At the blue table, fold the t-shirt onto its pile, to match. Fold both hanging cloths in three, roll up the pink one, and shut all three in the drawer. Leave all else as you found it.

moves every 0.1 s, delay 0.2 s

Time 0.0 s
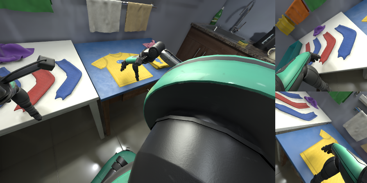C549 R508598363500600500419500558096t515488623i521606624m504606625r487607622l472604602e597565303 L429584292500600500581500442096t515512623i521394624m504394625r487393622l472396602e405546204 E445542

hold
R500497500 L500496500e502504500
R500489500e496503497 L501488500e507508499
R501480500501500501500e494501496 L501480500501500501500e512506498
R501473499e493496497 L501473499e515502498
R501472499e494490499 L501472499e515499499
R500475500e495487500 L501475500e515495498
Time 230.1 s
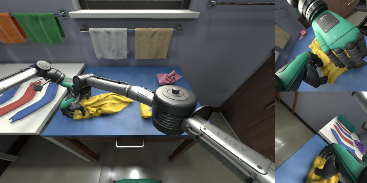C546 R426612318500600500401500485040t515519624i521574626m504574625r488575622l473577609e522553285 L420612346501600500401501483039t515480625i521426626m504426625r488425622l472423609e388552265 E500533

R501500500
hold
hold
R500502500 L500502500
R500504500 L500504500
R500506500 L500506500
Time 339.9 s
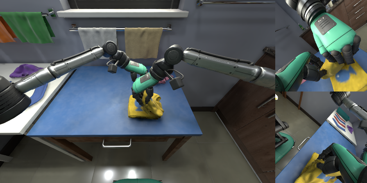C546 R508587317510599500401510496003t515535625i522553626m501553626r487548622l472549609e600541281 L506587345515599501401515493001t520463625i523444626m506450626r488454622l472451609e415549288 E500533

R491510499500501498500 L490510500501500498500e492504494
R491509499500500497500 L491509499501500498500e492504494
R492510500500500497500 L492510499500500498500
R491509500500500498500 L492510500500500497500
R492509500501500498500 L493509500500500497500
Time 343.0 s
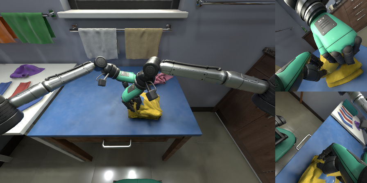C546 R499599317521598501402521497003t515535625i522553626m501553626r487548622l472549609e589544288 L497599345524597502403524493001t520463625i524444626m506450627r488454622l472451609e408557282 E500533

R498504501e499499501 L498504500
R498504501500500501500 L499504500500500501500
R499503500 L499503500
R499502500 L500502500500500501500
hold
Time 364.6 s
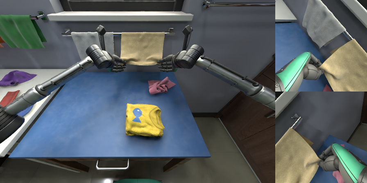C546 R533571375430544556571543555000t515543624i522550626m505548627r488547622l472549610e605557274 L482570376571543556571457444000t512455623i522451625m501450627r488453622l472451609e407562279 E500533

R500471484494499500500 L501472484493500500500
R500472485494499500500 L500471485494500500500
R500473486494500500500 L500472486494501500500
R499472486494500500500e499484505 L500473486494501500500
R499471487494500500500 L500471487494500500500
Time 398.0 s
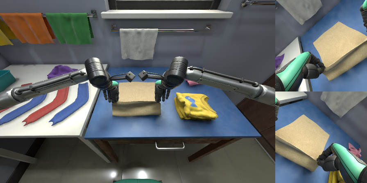C546 R527598330499598479500521598000t515544624i522551626m505552626r487547622l472549609e604550277 L474598329500598479501479402000t514450622i523448626m503454624r488454622l472451609e398552276 E500533

R501510519496500499500 L500509519497500500500e510499508
R500512519497500500500 L500511519497500500500
R500513519497500500500 L499513519497500500500
R500515518496500500500 L500515518496500500500i496523489
R500517518496500500500e487502508 L499517518496500500500
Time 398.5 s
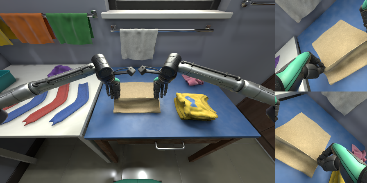C546 R527602340500596472500528596000t515545624i522551626m505552626r487547622l472549609e598551281 L474602339500596472500472404000t514450622i523448626m503454624r488454622l472451609e403553280 E500533

R500517517497500500500 L499517517497500500500
R501510511 L500511511498500500500
R500504504 L500504504
hold
R500499499500500500500
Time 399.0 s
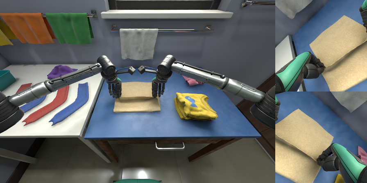C546 R527609347500594466500534594000t515545624i522551626m505552626r487547622l472549609e592553284 L474609346500594466500466406000t514450622i523447626m503454624r488454622l472451609e410555283 E500533

hold
hold
hold
hold
R501502502498500500500 L500502502498500500500
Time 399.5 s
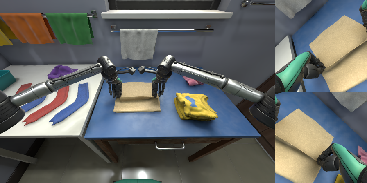C546 R527610348500594466500534594000t515545624i522551626m505552626r487547622l472549609e592553285 L474609347500594466500466406000t514450622i523447626m503454624r488454622l472451609e410556283 E500533

R501504504496500500500 L500504504496500500500
R501506507494500500500 L499506507494500500500
R501507508493500500500 L499506509493500500500t506473483
R501508509493500499500 L499506509493500500500
R502507508493500499500 L500506508493500500500
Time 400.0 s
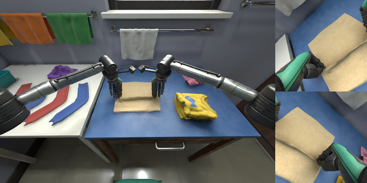C546 R527611350499592460499540592000t515545624i522551626m505552626r487547622l472549609e590553286 L474611349500592460500460408000t514448621i523447626m503454624r488454622l472451609e412556285 E500533

R502506507494500500500 L500506507494500500500
R501505505495500500500 L499505506495500501500
R501504503497500500500
hold
hold
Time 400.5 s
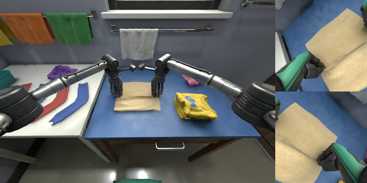C546 R527614353500587451499549587000t515545624i522551626m505552626r487547622l472549609e583554289 L474614352500587450501450413000t514447621i523447626m503454624r488454622l472451609e419556288 E500533

hold
R502500501t504530483i497481491m500491495r500501500l500501500 L499499502t505477487i496520491m502505497r500498500l500498500
R502499502t502512494i499494497m499501498r500508500l497508501 Lt503496496i498507496m501496499r499491501l499493501
R501498502t500490500i500509500m499511500r500515500l499516501 L499498503t501518503i499491500m500485502r500486501l499483501
R501498502t500482501i499514499m499512499r500517500l500517500 L499498502t501524503i499490499m501481502r500484501l500483500
Rt501479502i498516499m500513500l502511499 L500497503t501530504i498486499m500485502r501490499l501488499
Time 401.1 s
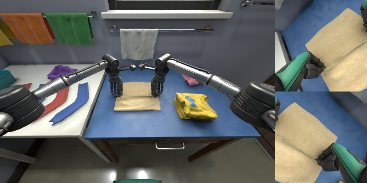C546 R528614353499587451499549587000t515545623i522553626m505554625r487552622l471554610e582554289 L474614352500587450501450413000t514447620i523446626m503451623r487448622l472446610e420556288 E500533

R499498501t500488501i499509500m500506500r500506500l501506499 Li498491499m501492500r500493499
R499498502t500496500 L501498502t500506501i499496500m501495500
Rt500501500i500499500 L500498502t500499500
R500499501 Li500501500r500499500
Li500501500
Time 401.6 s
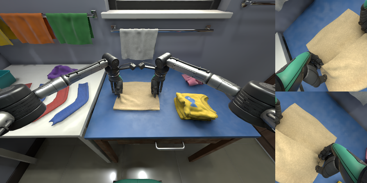C546 R528613354500587451499549587027t515526624i521568625m504567625r487567622l472569609e581554290 L474613353500587450501450413028t515476624i521432625m504434625r488434621l472431609e421556289 E500533

Li500501500
Li500501500
Li500501500
Lm499500501
hold
hold
Lm500501500
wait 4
R500493502501500500500 L500493501501500500500
R500487504503500500500 L500487503503500500500
R500484506505500500500 L500484506505500500500
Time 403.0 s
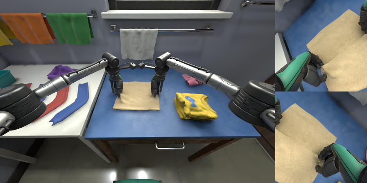C546 R528613355500587451499549587025t515527624i521567625m504567625r487567622l472570609e581554290 L474613354500587450501450413026t515474624i521434625m504433626r487433621l472431609e422556289 E500533

R500486506505500500500 L500487506505500500500
R499489507505500500500 L500489508505500500500
R500492508505500500500 L500492509505500500500
R500496510506500500500 L500496510506500500500
R500498511506500500500 L500498510506500500500
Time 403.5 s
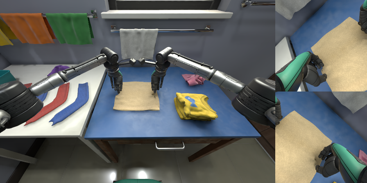C546 R528607358500591458499542591025t515527624i521567625m504567625r487567622l472570609e582551290 L474607357500590457501457410026t515474624i521434625m504433626r487433621l472431609e420553289 E500533

R500499511507500500500 L500499511507500500500
R500499512507500500500 L500500513507500500500e499497500
R500500514508500500500 L500500514508500500500
R500501516508500500500e498497501 L500500516508500500500
R500501516508500500500 L500500517508500500500
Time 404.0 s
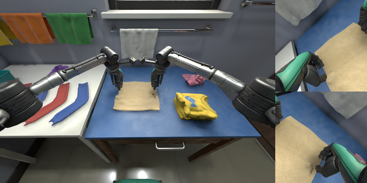C546 R528606364500594467499533594025t515527624i521567625m504567625r487567622l472570609e582551290 L474606363500594467501467406026t515474624i521434625m504433626r487433621l472431609e420553289 E500533

R500500517508500500500 L500501518508500500500
R500501518509500500500 L500502519509500500500
R500502520510500500500 L501502520510500500500
R500503521510500500500 L500503521510500500500
R500503522510501500500 L500503522510500500500
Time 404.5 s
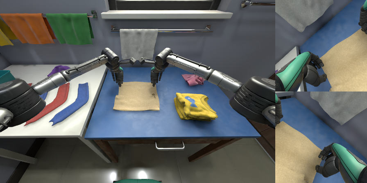C546 R528607374500598482499518598025t515527624i521567625m504567625r487567622l472570609e580551291 L474607374500598482501482402026t515474624i521434625m504433626r487433621l472431609e422553290 E500533

R500504522510501500500 L500504524510500500500
R500504521510500500500 L500504523510500499500
R501503514507500500500 L500502515507500500500
R500501506 L500500506504500500500
hold
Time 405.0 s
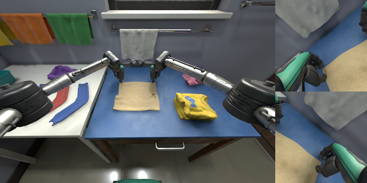C546 R528609386500600499499501600025t515527624i521567625m504567625r487567622l472570609e576553291 L474609386500600498501498400026t515474624i521434625m504433626r487433621l472431609e426554291 E500533

hold
hold
R502504502 L501504503
R504508504 L502508505
R504511504 L503511505
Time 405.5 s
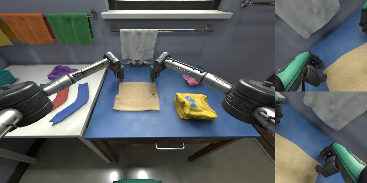C546 R528609387500600500500500600025t515527624i521567625m504567625r487567622l472570609e576553291 L474609387500600500501500400026t515474624i521434625m504433626r487433621l472431609e426555291 E500533

R503510503 L502510504
R501508501 L501508502
R500507500 L500507501
R500507500 L500507500
R500506500 L500506500
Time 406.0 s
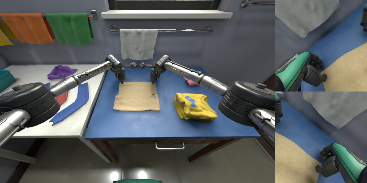C546 R529614388500600500500500600025t515527624i521567625m504567625r487567622l472570609e574555291 L475614389500600500501500400026t515474624i521434625m504433626r487433621l472431609e430556291 E500533

R500505500 L500505500
R500505499 L500504500
hold
hold
Rt500499500 L500504500t499499501
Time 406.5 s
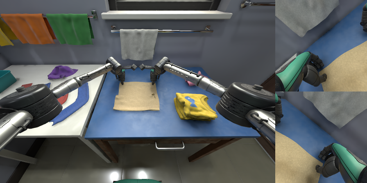C546 R529616389500600500500500600025t515527624i521567625m504567625r487567622l472570609e573556292 L475616389500600501500501400026t515474624i521434625m504433626r487433621l472431609e431558292 E500533

Lm501500499
R501505501
L499504500
Rt500499501
Rt500503500i500496500m500495500r500494500l501495500 Lt500494500i500505500m499504501r500505500l500505500
Rt500504500
Rt500505500i500495500m500495500r500494500l500495500 Lt500494499i500505500m500504500r500505500l500505500
Ri500495500m500495500r500494500l500496500 Lt501493500i500505500m500506500r500505500l500505500
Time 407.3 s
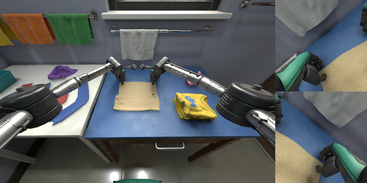C546 R529616389500600500500500600024t515527624i521566625m504566625r487566622l472568609e573556292 L475616389500600500500500400023t515472625i521435625m504434625r487434622l472432609e431558292 E500533

Rt500504500i500495500m500495500r500494500l500496500 Lt501494500i500505500r500505500l500505500
Rt501505500i500495500m500495500r500494500l500495500 Li500505500m500505500r500505500l501505500
Rt501506500i500495500m500495500r500494500l500495500 Lt500493500i500506500m500506500r500505500l501505500
Ri500495500m500495500r500494500l500495500 Lt500493500i500506500m500506500r500505500l500505500
Rt500507500i500495500m500495500r500494499l500495500 Lt500492499i500506499m500506499r500505500l500505500
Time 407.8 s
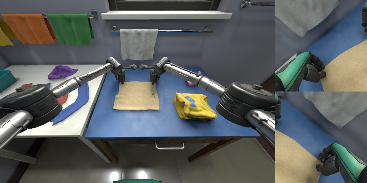C546 R529616389500600500500500600012t514531625i521558625m504558625r487555622l473561609e573556292 L475616389500600500500500400007t515465625i521443626m504442626r487442622l472441609e431558292 E500533

Rt500507500i500494500m500494500r500495499l500495500 Lt501495499i500507499m500506500r500505500l500505500
Rt500502499i500494499m500494499l500495500 Lt501497499m500506500r500505500l500505500
Rt501502499l500495500 Lt501495498i500502499m500502499r500505500l500504500
Rt502518494i499492497m500496498 Lt502480493i499507497m501504497r500503500
R501506500t504532487i498487494m501493496 Lt504466485i498513494m501508495
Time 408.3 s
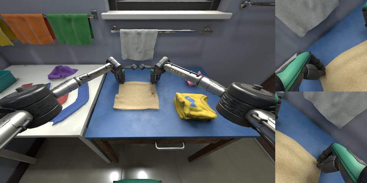C546 R529616389500600500500500600000t515536625i521550626m504550626r487547621l472552609e573556292 L475616389500600500500500400000t515462626i521451625m504449626r487450622l472449609e431558292 E500533

Rt505540479i498482490m501490494 Lt506459478i498518491m501511494
Rt506534481m501492495
Lt506465480i497520490
hold
hold
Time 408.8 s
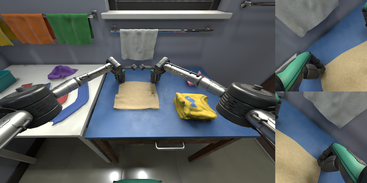C546 R529616389500600501500499600000t514545623i520549625m505547624r487547621l472549609e573556292 L475616389500600501500501400000t513453623i521450625m503450625r487453622l472451609e431558292 E500533

hold
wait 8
R500501500 L499500500
R500497499 L499497500
R500493499 L499493499t507468481
R500490498 L499489498
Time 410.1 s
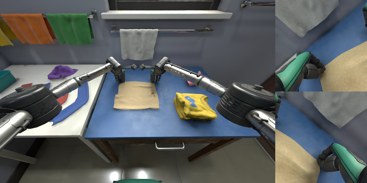C546 R529616388500600500500500600000t516546623i522551626m507547624r487547621l472549609e573556291 L475616389500600500500500400000t513452623i522450625m503449625r487453622l472451609e431558292 E500533

R500488497e506492500 L500487496e494492501
R500487496 L500488496
R501487495 L500488495
R500488493501500500500m498493496r500502500l500501500 L500488493
R500486490502500500500r500504500l500504500 L500486490501500500500
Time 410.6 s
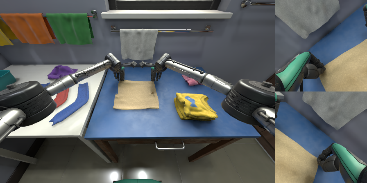C546 R529611387500600500500500600000t516546622i522551626m507547624r487547621l472549609e576554291 L474611387500600500501500400000t513452623i522450625m503449625r487453622l472451609e428555291 E500533

R500485488503500500500t503523487i498483492m498495497 L500486487503500500500
R500484485503500500500t502515492i499488495m499498498 L500485485503500500500
R500486484503500500500t501506497i500493498m499500500 L500486484503500500500
R500491489t501497500i501498499m500502501 L500491490
Rt500496500m500502501
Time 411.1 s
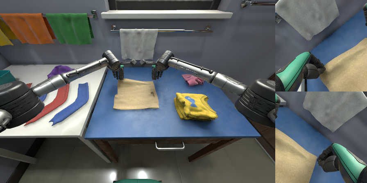C546 R529604382500600504500496600000t514546622i521552626m503548624r487551621l472553609e584552289 L475604382500600504501504400000t513452623i522450625m503449625r487453622l472451609e421554289 E500533

R500500500i500499500m500502501 L500500500
L500500500
hold
Ri500501500
Rm501499500
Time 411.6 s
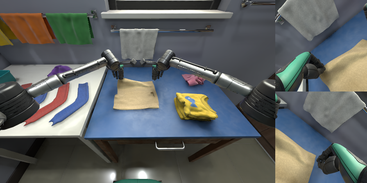C546 R529602379500600506500494600000t513541622i522550625m503550625r487551621l472553609e586551288 L475602380500600505501505400000t513452623i522450625m503449625r487453622l472451609e418553288 E500533

Rt501502500
R500501501t501500500i501503501m500501500r500502501l500502500
R499503502499499500500t501493501i501510502m500509501r500509501l499507501 L499501500
R498505503t501485501i501519502m500516501r500513500l500514501
R497507505499498500500t501483501i500517500m500518500r500516500l500516500 L499502500
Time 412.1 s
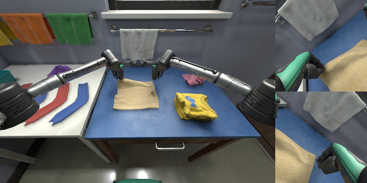C546 R529602380500600505500495600000t513540623i522549625m504551626r487552622l472554609e586551288 L475602380500600505501505400000t513452623i522450625m503449625r487453622l472451609e418553288 E500533

R496508506499498500500i499515499 L499502501
R497508506499498500500t500495500i499508499m500505499r500507500l501506499 L498502501
R497508506499498500500
R496508506499498500500 L499501500
R496508506499498500500t500501500 L499501500
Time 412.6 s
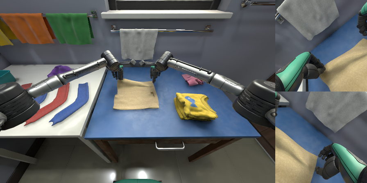C546 R528606382500600503497497600032t515523624i522570626m504570626r487570622l472571609e583553289 L474603380500600505501505400000t513452623i522450625m503449625r487453622l472451609e418554288 E500533

R496508506499498500500i499499499 L498502501
R498507505499499500500
R498506504499499500500 L499501500
R499504503499499500500
hold
